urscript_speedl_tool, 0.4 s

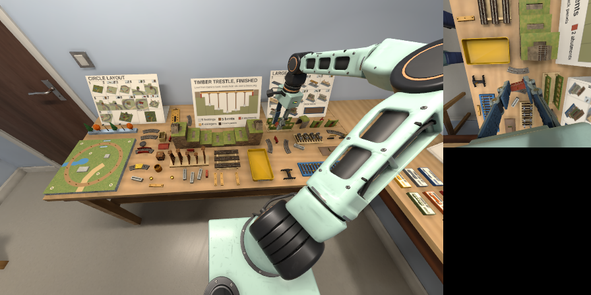R 280 508 547, 0 100 -1, -28 1 96, 35. Base. Camera 699, 0 79 61, 100 0 0

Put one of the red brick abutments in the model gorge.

speedl(in_tool([0.157, 0.145, -0.019, -0.01, -0.01, 0.37]), a=5)
rq_move(199)
set_base([0.000, 0.000, 0.000])
